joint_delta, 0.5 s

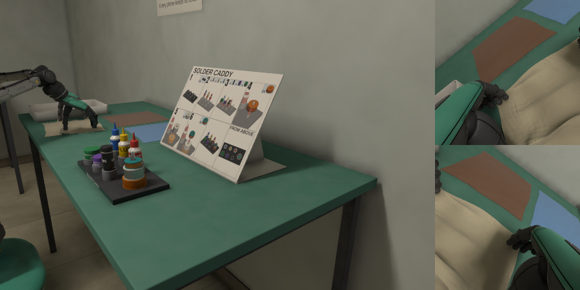R joints 1 19 -22 113 1 -71 37, 437 -138 27, -1 9 -100, 99 -10 -1, 88, tips 15 -5 124, 21 98 125, 4 98 126, -12 99 121, -28 99 105. L joints 23 26 -46 102 14 -66 42, 468 51 26, -3 -9 -100, -99 17 2, 88, tips 15 5 124, 21 -98 126, 4 -98 125, -13 -98 122, -28 -99 105. Torso joints 348. Base. Camera 69 -1418 334, 62 72 -30, 76 -65 0

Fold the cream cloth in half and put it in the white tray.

R508499504492514490494501t500500500i500501500m500500500r500500500l500499500 L507495500495515483494500t500500500i500500500m500500499r500500500l500500500 B500500500
